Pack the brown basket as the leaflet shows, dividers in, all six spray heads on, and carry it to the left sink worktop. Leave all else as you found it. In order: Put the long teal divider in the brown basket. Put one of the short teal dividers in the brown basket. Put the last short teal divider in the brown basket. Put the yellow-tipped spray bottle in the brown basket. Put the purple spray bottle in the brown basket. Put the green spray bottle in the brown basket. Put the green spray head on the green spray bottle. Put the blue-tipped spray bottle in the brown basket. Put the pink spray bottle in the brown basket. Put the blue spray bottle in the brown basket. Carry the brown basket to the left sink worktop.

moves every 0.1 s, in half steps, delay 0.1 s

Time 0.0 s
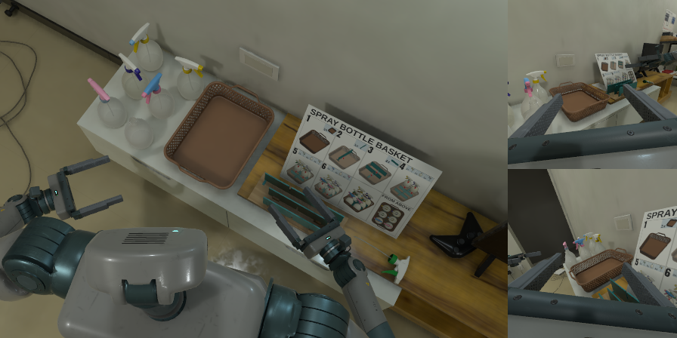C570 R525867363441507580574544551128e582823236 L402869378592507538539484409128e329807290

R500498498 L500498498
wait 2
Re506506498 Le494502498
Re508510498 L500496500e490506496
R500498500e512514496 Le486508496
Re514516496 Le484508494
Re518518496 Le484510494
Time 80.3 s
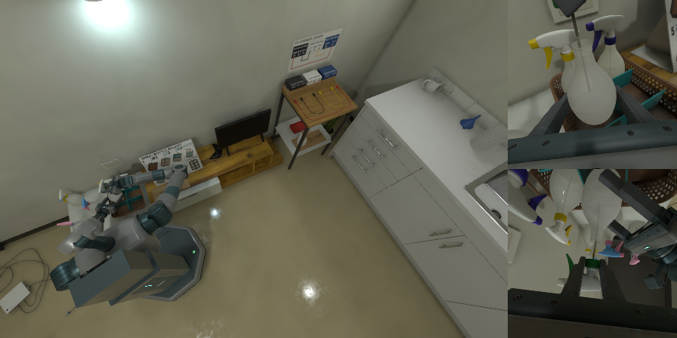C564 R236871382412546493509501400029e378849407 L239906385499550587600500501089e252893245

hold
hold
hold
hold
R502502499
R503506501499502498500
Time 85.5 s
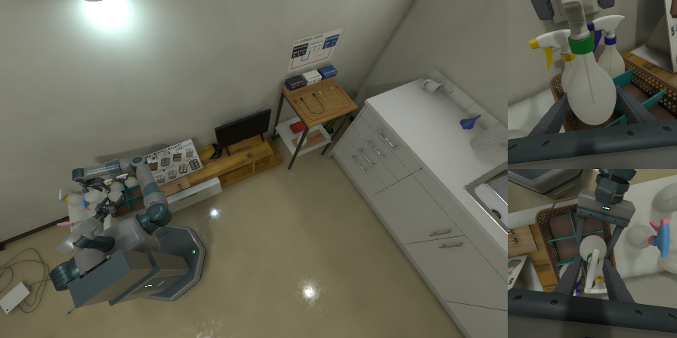C564 R240871382500600499400500490045e321814406 L239906385500550587600500501089e252892245

R502500499
R502500499500500500460
R502500499500500500460
R502498499500500500463
R502498499
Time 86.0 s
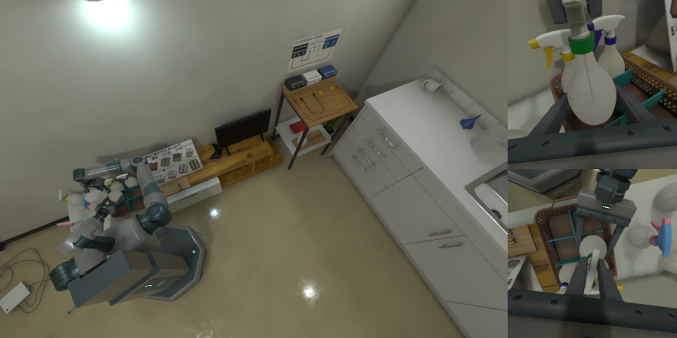C564 R240872382500600499400500490017e321814405 L239907385499550587600500501089e252892245

hold
hold
R502498499502526499500 L500498500
R502498499502556499500
R502498499500594500500
R503500501500618500500
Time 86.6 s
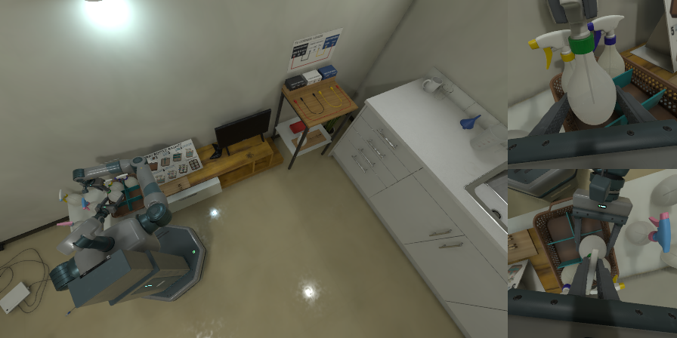C564 R240872382500600500400500509016e321815405 L239906385499550587600501500089e252892245

R503500501500632500500
R503498501500638500500e495528489
R503498501500640500500
R503498501500640500500
R503498501502640499500e496536483
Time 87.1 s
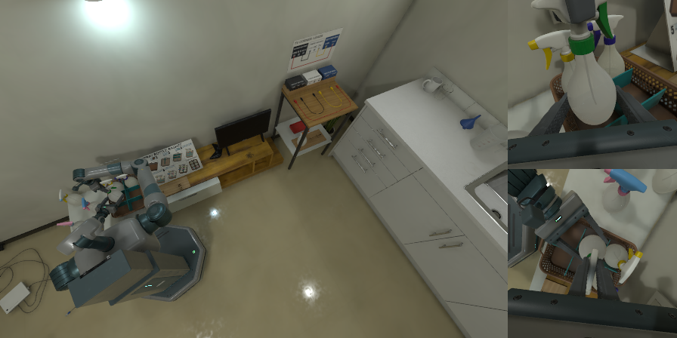C564 R240872382500600499449500586016e321820403 L239906385499550587600502500089e252893245

R504500499502640499500
R504500499502642499500
R504500499500642500500
R503498501500642500500
R503500501500640500500
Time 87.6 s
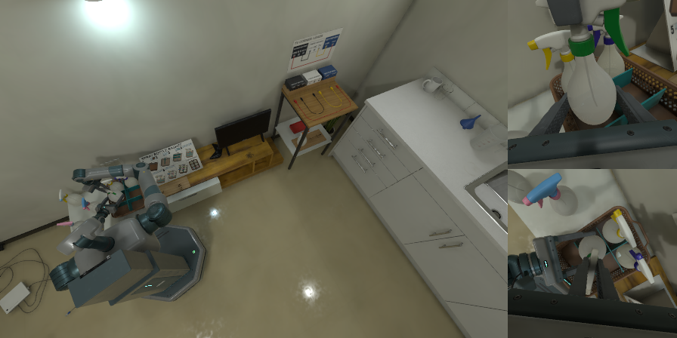C564 R240872382499600499546501589016e320827400 L239906385499550587600502500089e252892245

R503498501502640499500e489540473
R503500501502640499500
R503498501502640499500
R504498499499640498500
R504498499499640498500e493518483
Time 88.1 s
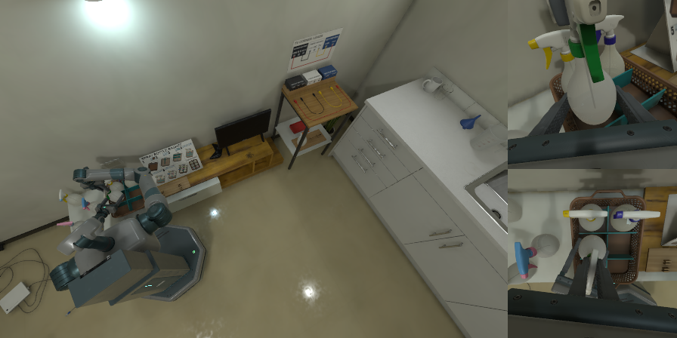C564 R240872382499600500600501508016e318836394 L239906385499550587600500500089e252893245

R502500499499638498500e496504493
R502500499501622497500e499482510
R502500499501600497500e503470519
R503498501501564497500
R503496501499534498500 L502496499501500502513
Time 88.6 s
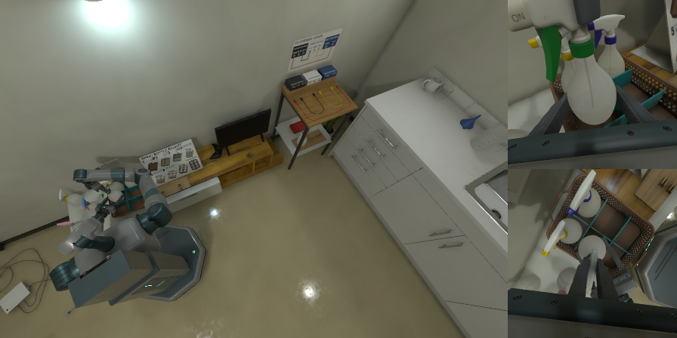C564 R240872382499600500570501428016e319834396 L239907385500550586600500500089e252892245

hold
L502498499
hold
R502498499501496502500e502492506
R502498499501474502500e507464524
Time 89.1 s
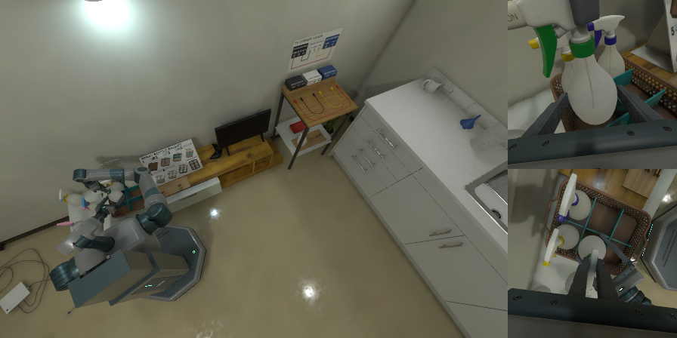C564 R240872382500600499563500422016e319833396 L239906385500550587600500500102e252892245

R502498499501446502500e512430543
R500496500500412500500e512392554
R502496499500390500500e510396547
R503496501498376501500
R503498501498370501500
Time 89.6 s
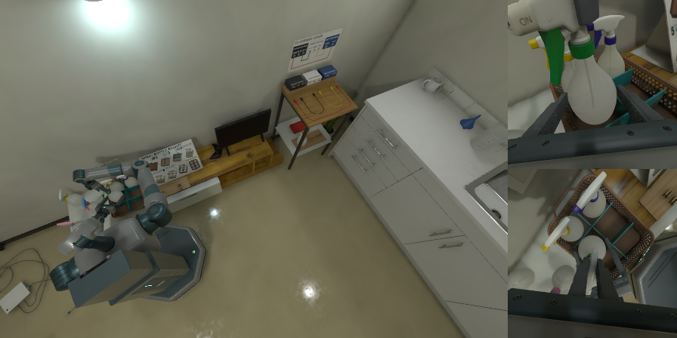C564 R240872382500600501593500463016e321816405 L239907385499550587600500500102e252893245

R503498501498368501500
R502496499500366500500
R502496499500366500500
R500496500500366500500
R500498500500366500500
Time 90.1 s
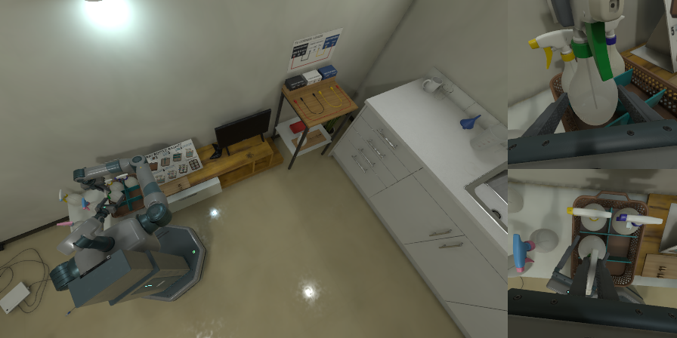C564 R240872382500600500584500555016e321811406 L239906385499550587600500500102e252893245

R502498499500366500500
R502498499501366502500
R502498499501366502500
R502498499500366500500
R500496500500368500500
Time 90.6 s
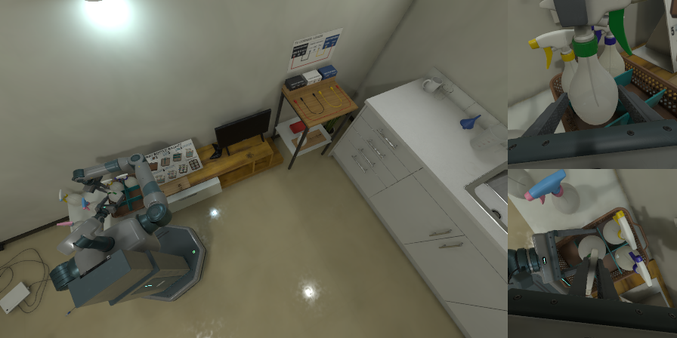C564 R240873382500600500502500600016e321807407 L239906385499550587600500500102e252893245

R500496500500368500500
R502498499500366500500
R503498501500366500500
R503498501500366500500
R500496500500366500500
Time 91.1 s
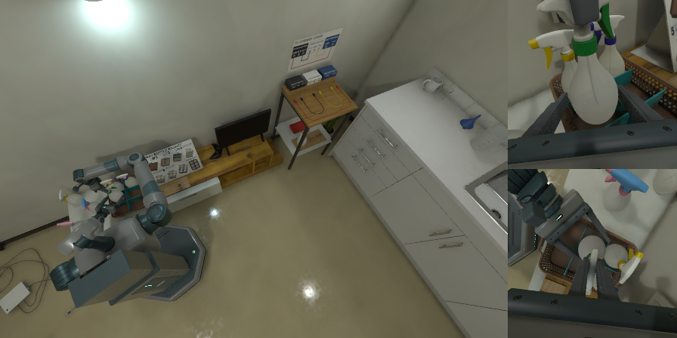C564 R240873382500600500419500559016e321804408 L239906385499550587600500500102e252893245

R502496499500366500500
R502498499500366500500
R502498499500368500500
R502498499500368500500
R500498500500366500500
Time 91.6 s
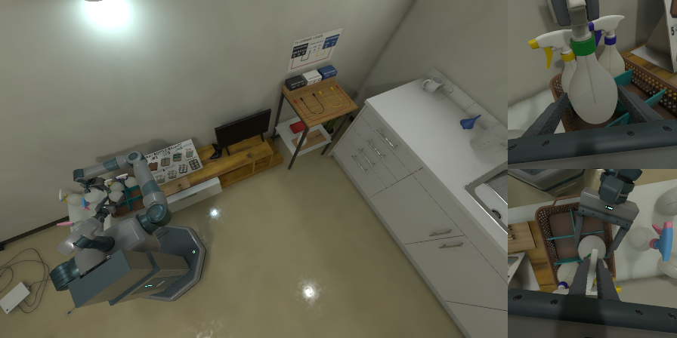C564 R240872382500600500406500467016e321801408 L239907385499550587600500500102e252893245

R502498499501366502500
R502498499501368502500
R502498499501384502500
R502496499502404499500
R502498499502438499500
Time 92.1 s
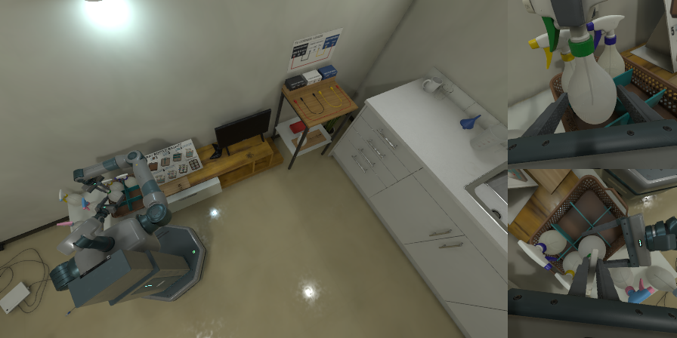C564 R240873382499600500469500405016e321800408 L239906385499550587600500500102e252893245

hold
hold
hold
hold
L500498500500500500460
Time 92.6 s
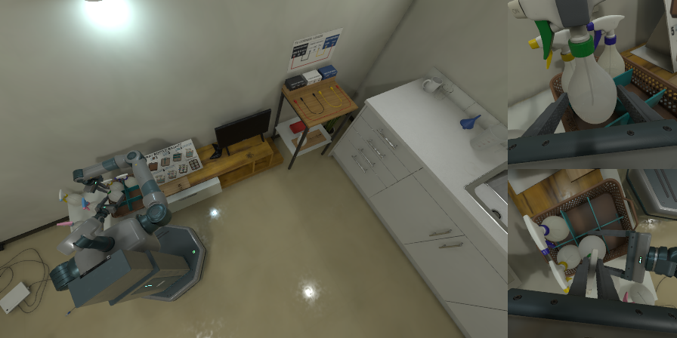C564 R240873382500600500488500401016e321799408 L239906385499550587600500500102e252893245

L500498500500500500460
L500498500500500500460
L500498500500500500490
L502498499500500500490
L502498499500500500490
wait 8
R500496500500526500500
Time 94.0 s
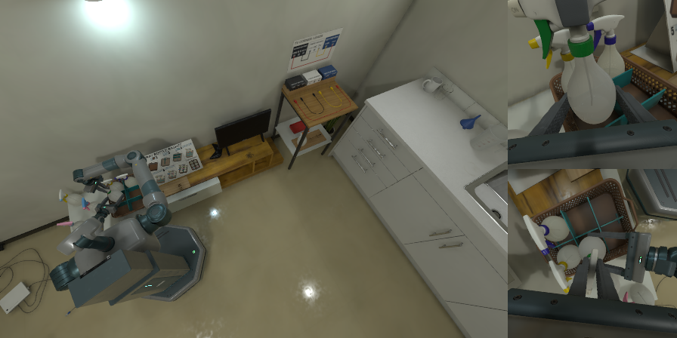C564 R240873382500600500488500401016e321799408 L239907385500550587600500500089e252893245

R500496500500554500500
R500498500498588501500
R502498499500612500500 L503498501
R503498501500626500500
R503498501500632500500
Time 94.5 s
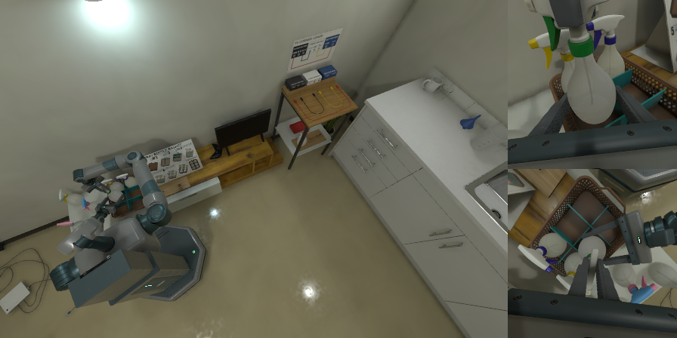C564 R240873382500600500434500425016e321800408 L239907385500550587600500500089e252893245

R503498501500634500500
R503498501500634500500
R503498501500634500500 L499498498500500500500
R503498501500634500500 L499498498
R503498501500634500500
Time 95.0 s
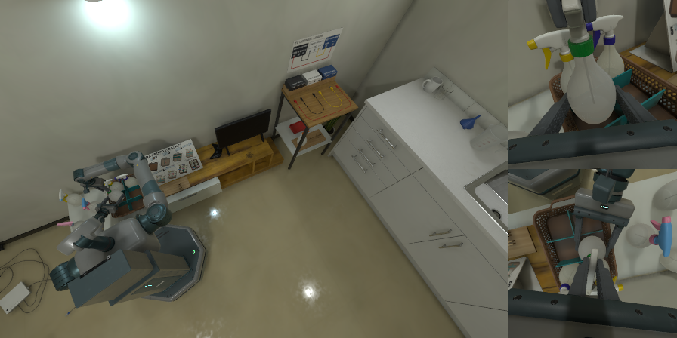C564 R240873382499600499401499512016e321802408 L240906385500550587600501500089e252893245

R503498501501634497500
R503498501501634497500
R503498501501634497500
R504498499499634498500
R504498499499634498500e499522496
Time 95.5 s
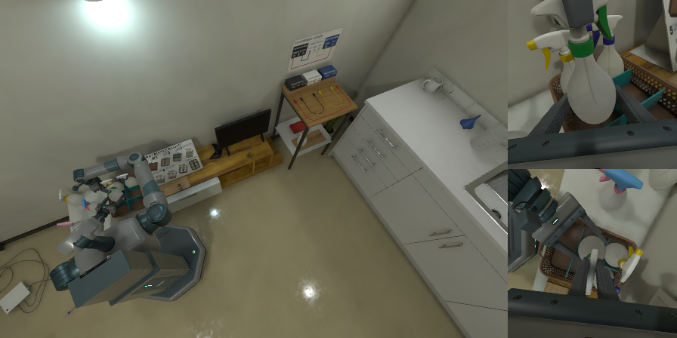C564 R239873382499600500453500588016e321805408 L240906385500550587600501500089e252893245

R505500497499634498500
R505500497499634498500
R505498497499632498500
R503498498499632498500
R503498498499634498500
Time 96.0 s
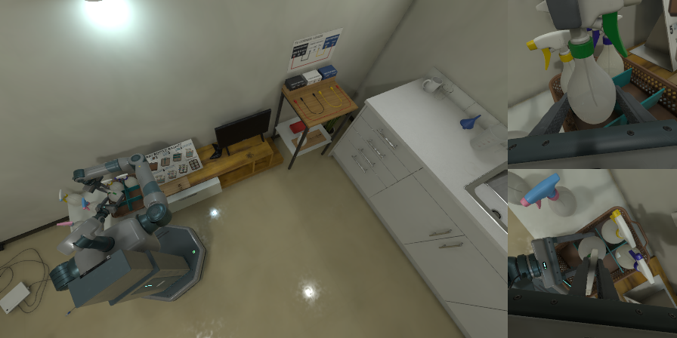C564 R240873382499600501546500589016e321809407 L240906385499550587600502500089e252892245

R503498498497634499500
R505498497497634499500
R504498495497634499500
R504498495497634499500
R502500496497634499500
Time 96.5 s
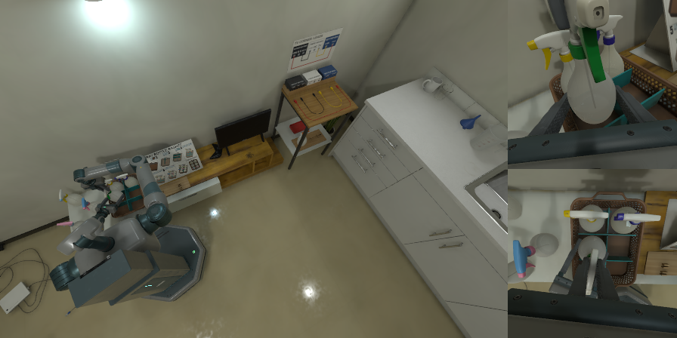C564 R240873382499600501599501512016e321813406 L240906385500550587600501500089e252892245

R502498496497632499500
R502498496497630499500
R501498497497616499500
R501498497499596498500
R502498499500564500500
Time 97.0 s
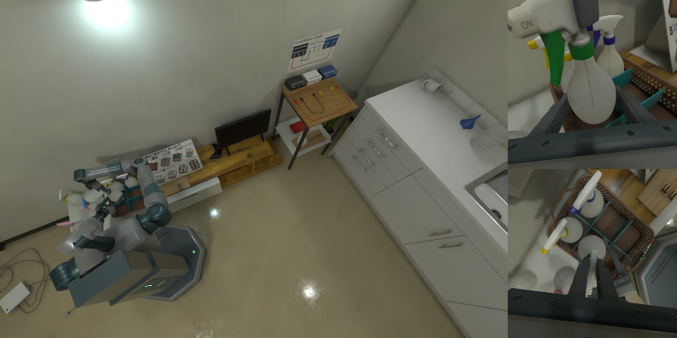C564 R240873382500600500574500432016e321817405 L239906385501550587600500499089e251892245

R502498499
hold
hold
hold
L500498500500494500519
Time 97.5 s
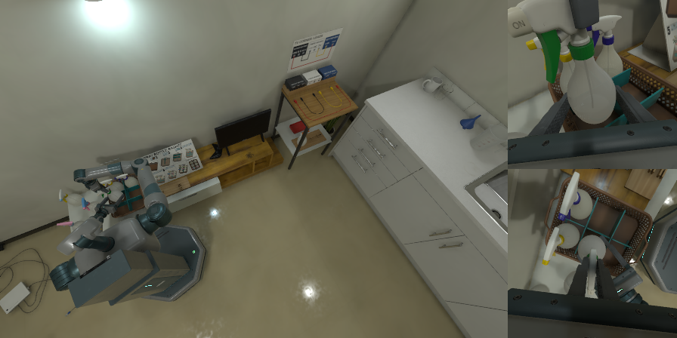C564 R240873382500600500565500424017e321818404 L240906385502550587600500497089e249892245

hold
L500498500500494500500
hold
R502500499500502500500 L499496496
R499512498500508500500 L501486480
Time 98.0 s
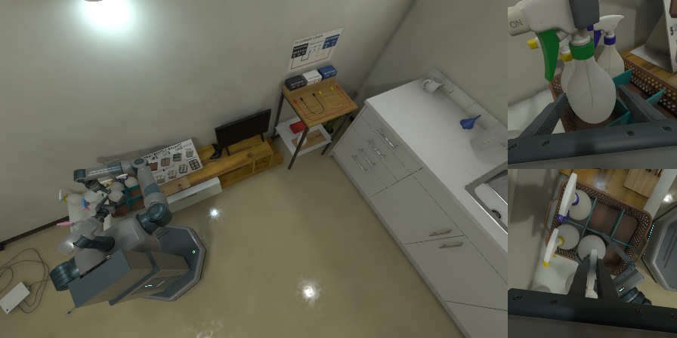C564 R240873382500600500563500422016e321818404 L239906385500550587600500500108e252892245

R499524498500516500500 L502474460
R498536497500524500500 L501462437
R498540497500526500500 L502456424
R499542498500528500500e499540484 L501456430
R499542498500526500500e500558476 L500466442
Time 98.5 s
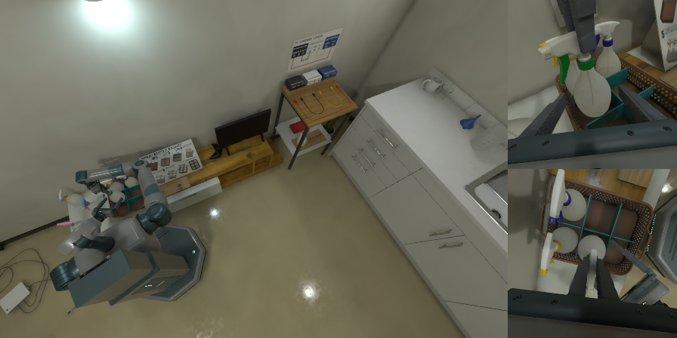C564 R239880382500600500550500413016e321823402 L239900373499550587600500501108e251892235

R500538500500520500500e502560474 L501478466
R502532499501512502500e503550479
R502520499501506502500e502528489
R502510499501502502530
R500502500500502500500
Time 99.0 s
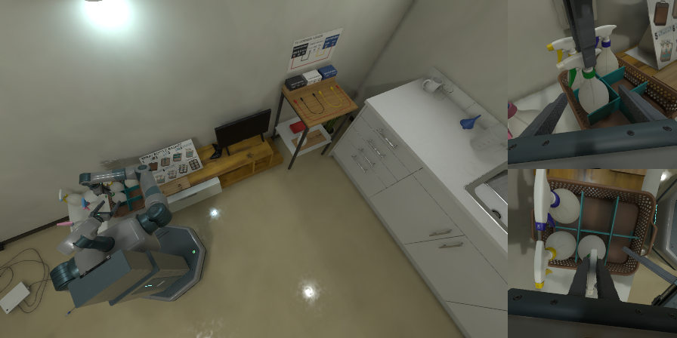C564 R239886382500600500541500409034e322831399 L239897369500550587600500500108e250891231

hold
R502498499500500500500
hold
hold
hold
R502470499e493496497 L490474485497498499500
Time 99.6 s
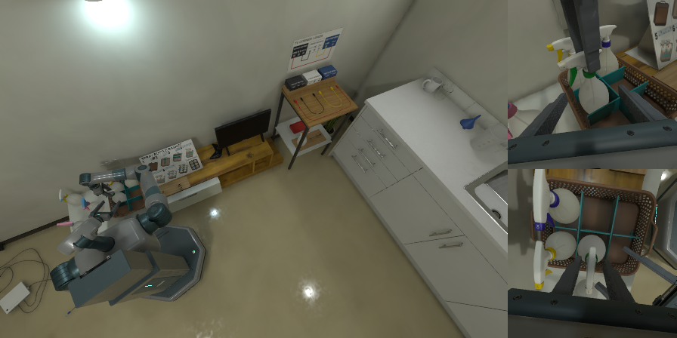C564 R239887382500600500541500409046e322832399 L239897369500550587600500500108e250891231

R506442501500498500500e496492501 L477446470496496501500
R522422504499490506500e518490517 L460414455493492500500
R544426512499480513497 L448398448490490499495
R562450516502472521500 L430392453489488498500
R567476518505468526500 L414394461486488497492
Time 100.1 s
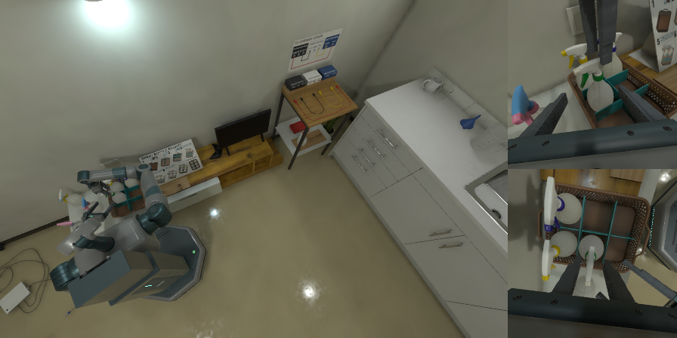C564 R243875383495600500547502412043e328830404 L232884362496554584600500505103e241888232

R564494517510468529500 L397406480486488497500
R557502517514468532500 L381418495487488499491
R553502518518470534500 L372432511487488499500
R550500517522472533496 L368438519489488498491
R547500517524474532500 L365442525489488498500
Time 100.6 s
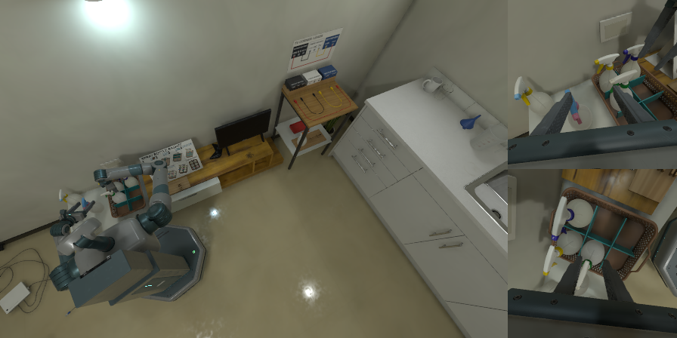C564 R255874387473596505563522426043e352836411 L209866359490561578599499513077e220877242

R546500515524476532500 L366444527489488498491
R546498515526476531500 L365444525490488499500
R546498515527476533500 L365444525490488499491
R546496515528476532500 L364450526488488501500
R546496515530476530497e623510492 L366462530487488499493
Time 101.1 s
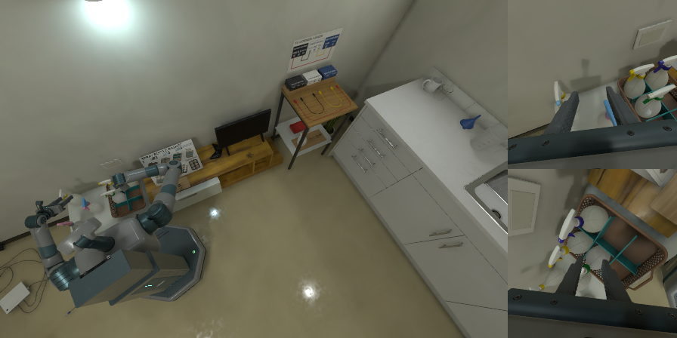C564 R265874390449585515567550444039e376840413 L181855365485567572598498521059e204862253

R549496515532476529500e625504489 L369494535484486498500
R553498515531476525500e628498486 L380528540484484498500
R566500516526474517500e626480487 L405572542484484498500
R582504518521472505496e624456491 L434600542487484499500
R604506522519468497500e637430492 L465604533490488499500
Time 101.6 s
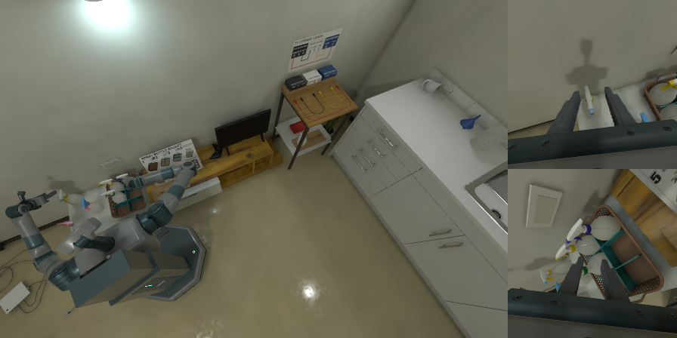C564 R276874394432571521564570469032e402838411 L156859372481575563595499531052e199853265

R625510525519462489497e650408486 L482588524494490502500
R639512527521460488500e656394475 L494556513497494502500
R643510530521458488500
R644512528521456488500
R643514530523456487495
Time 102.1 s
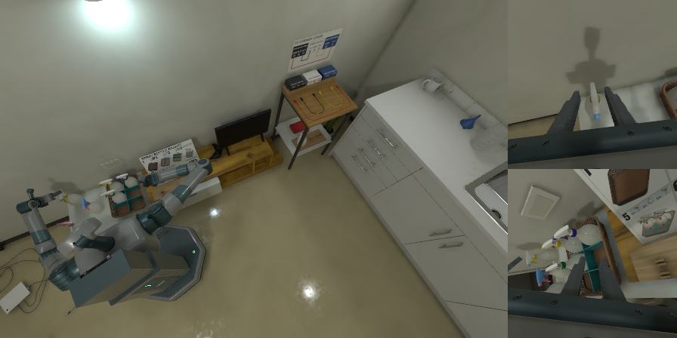C564 R302877400432573513573568499029e434817405 L152873376477578559593500536052e202856268

R637518528523456487500
R627524524521458488500
R594534519517466489500
R560542510513472491500
R529536504
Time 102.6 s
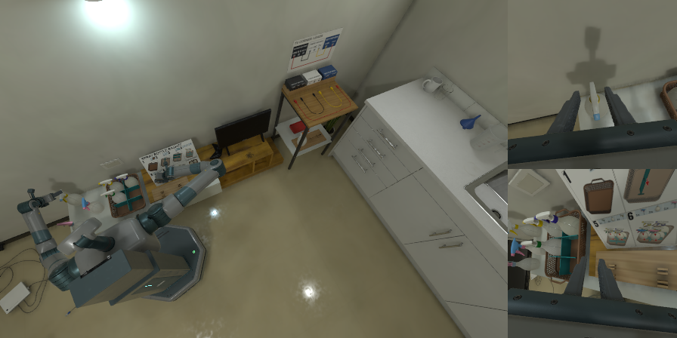C564 R328882405436577505574560530024e451802395 L153873376477578559593500536052e202856268

R513520501505492497500
hold
hold
hold
hold
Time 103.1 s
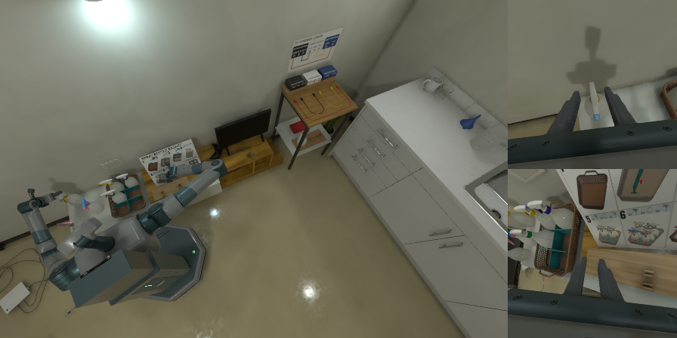C564 R330886406437578504574558535024e451802395 L153873377477578559593500536052e202856268

hold
hold
R498498497
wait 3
L497516502
L496532508
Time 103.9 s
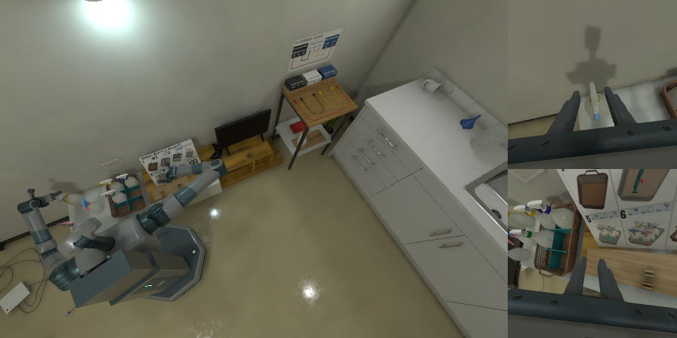C564 R330886405437578504574558535024e451802395 L152873377477578559593500536052e202856268

L495550511
L494554513
L495550511
L497540509
L497524507
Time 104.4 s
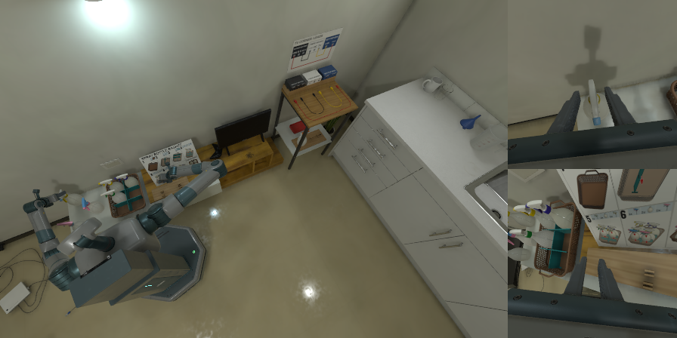C564 R330886405437578504574558535024e451802395 L151884379477578559593500536052e204859269

L498512504
hold
hold
hold
L502498499500500500460
L502498499500500500460
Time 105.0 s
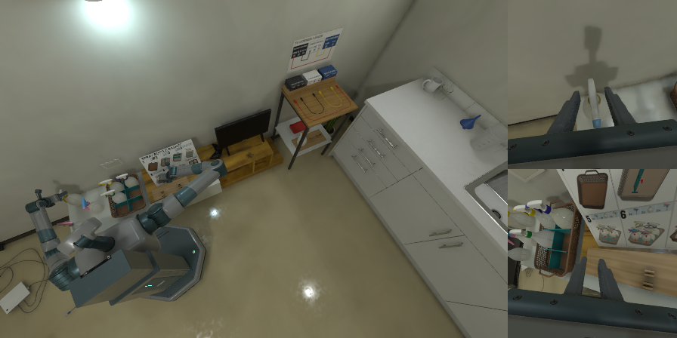C564 R330886405437578504574558535024e451802395 L151886380477578559593500536048e205859269

L502498499500500500460
L501498497500500500483
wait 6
L499498498
hold
hold
L501468497500502500500
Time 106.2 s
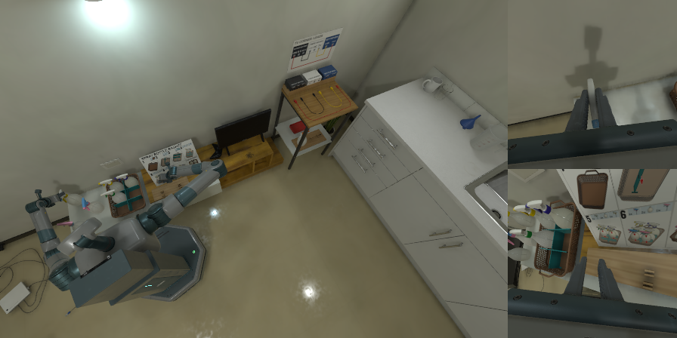C564 R330886406437578504574558535024e451802395 L151886380477578559593500536016e205859269

L504436495500504500500e487480509
L509396492500512500500e472464509
L516374484500522500500e463452506
L520360479500528500500e455440504
L523354477500532500500e453434505
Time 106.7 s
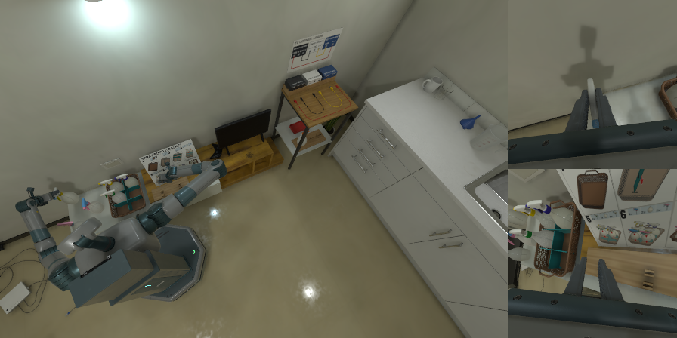C564 R330886405437578504574558535024e451802395 L153866378483578560596501527016e199852269

L527354479500534500500e455428511
L534354482500536500500e459424518
L549360491499538498500e466424528
L567370503499540498500e476430540
L593396524500542500500e490446553
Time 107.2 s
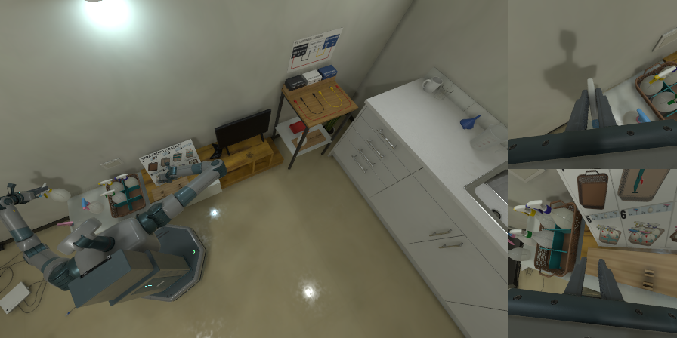C564 R330886405437578504574558535024e451802395 L161837375499578562600500502016e191837273

L613424542500542500500e503462563
L626456555500540500500e509472557
L632478563502538499500e511478553
L634492564502536499500
L637498560502534499500
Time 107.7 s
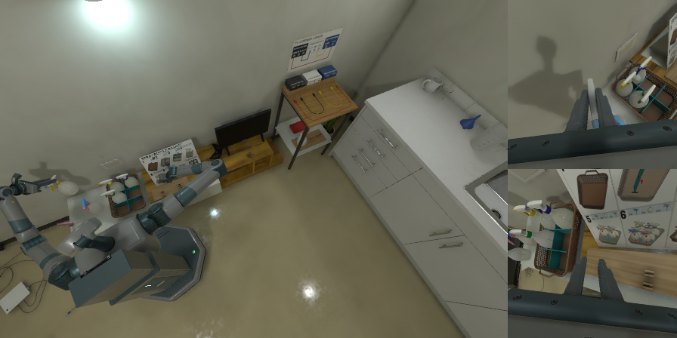C564 R330886406437578504574558535024e451802395 L186828387516578560596501474016e192831285

L641500552499534498500
L645500547499534498500
L645498540502534499500e543512565
L646500535502532499500e536506553
L648502526502532499500e527498544
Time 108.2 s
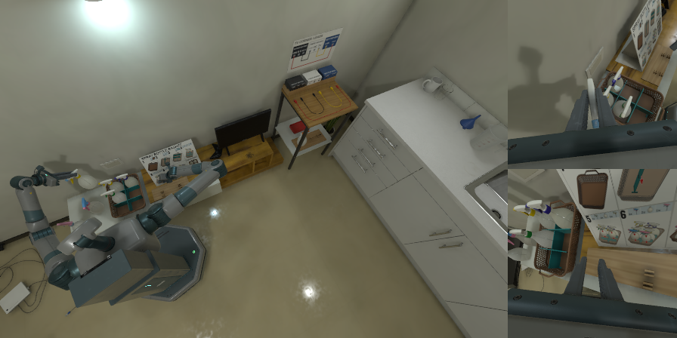C564 R330886406437578504574558535024e451802395 L216828397530578555587500451016e200832297

L649502518500532500500
L650506508499534498500
L646514503499536498500
L640534497501538497500
L630558490502540499500
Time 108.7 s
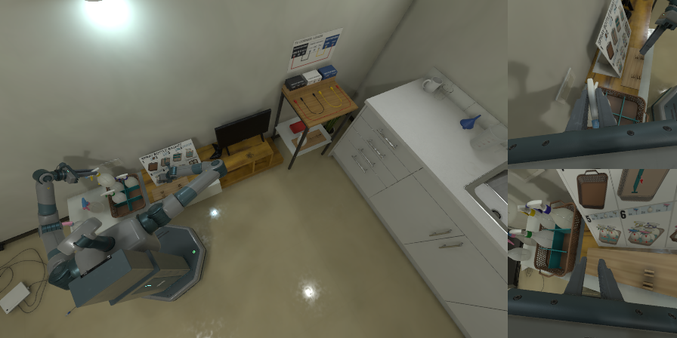C564 R330886406437578504574558535024e451802395 L247831400543578545573500431016e206833306

L607586484502540499500e546560508
L583610476500540500500e542568494
L556626472499538498500e534570479
L537630473499534498500e526566471
L522612476500526500500e520554472
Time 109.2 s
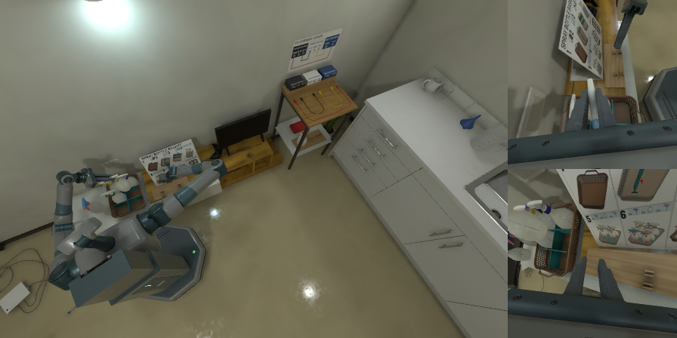C564 R330886406437578504574558535024e451802395 L264853397554578532551500414016e214846305

L513588479500520500500
L507552486
L504524492500506500500
hold
hold
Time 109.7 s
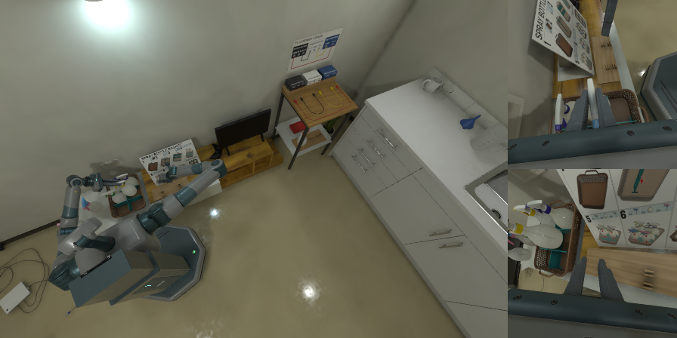C564 R330886406437578504574558535024e451802395 L266865394557578527543500410016e216851301

L499498498
hold
L499508498
L502526499500502500500
L503548498
L503564498
L501570497
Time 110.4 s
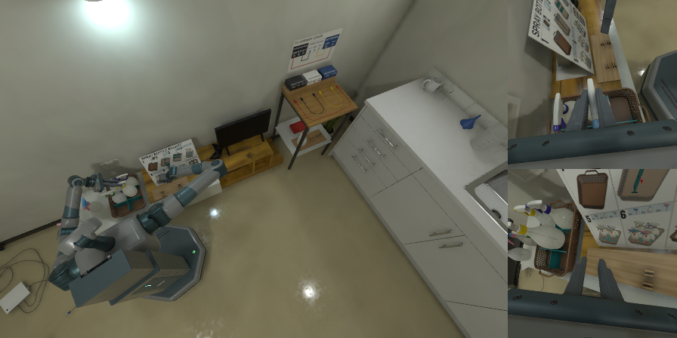C564 R330886406437578504574558535024e451802395 L266871394557578526542499409016e217854300

L499570498
L498564497
L499548498
L501532497
L499516498
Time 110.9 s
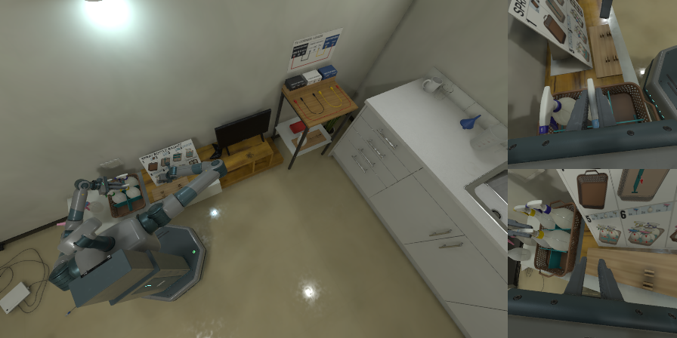C564 R330886406437578504574558535024e451802395 L266884394557578526542500409016e219859296

L499506498500500500530
hold
hold
hold
hold
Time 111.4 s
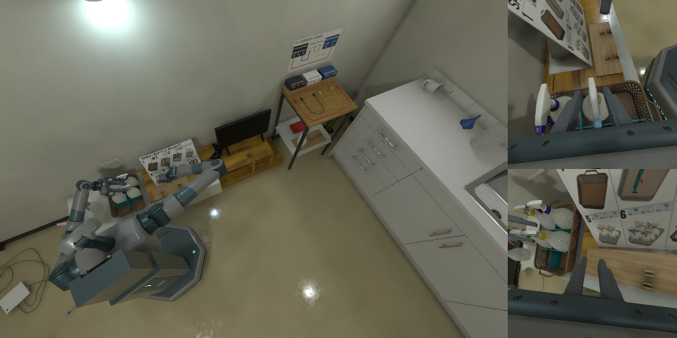C564 R330886406437578504574558535024e451802395 L266886394557578526542499409046e219859296

hold
L492470496e498494504
L479442487
L456422470501502502500
L429426449501504502500
L406448428499506503500
